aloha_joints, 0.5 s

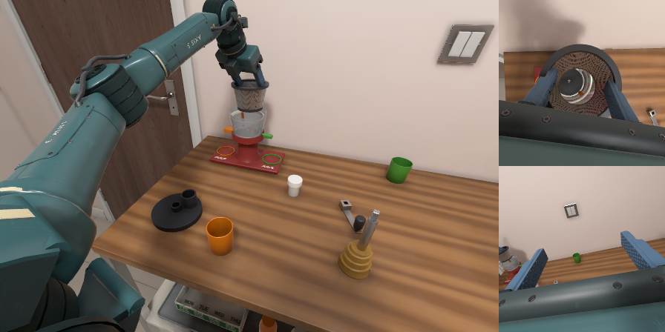R joints 28 95 31 139 -101 59 52, 368 -262 478, 97 24 -7, 24 -97 1, 110. L joints 102 45 -78 48 -99 77 3, 676 440 273, 56 0 -83, 1 -100 1, 70. Torso joints 374. Base. Head 34 34. Camera 102 50 460, 68 47 -57, 57 -82 0
[1.782, 0.780, -1.364, 0.834, -1.727, 1.343, 0.053, 0.64, 0.483, 1.665, 0.539, 2.434, -1.758, 1.026, 0.899, 1.00, 0.374, 0.000, 0.000, 0.000, 0.601, 0.600]

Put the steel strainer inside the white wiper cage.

[1.775, 0.716, -1.358, 0.667, -1.721, 1.308, -0.052, 0.69, 0.483, 1.664, 0.538, 2.433, -1.758, 1.026, 0.898, 1.00, 0.374, 0.000, 0.000, 0.000, 0.601, 0.600]
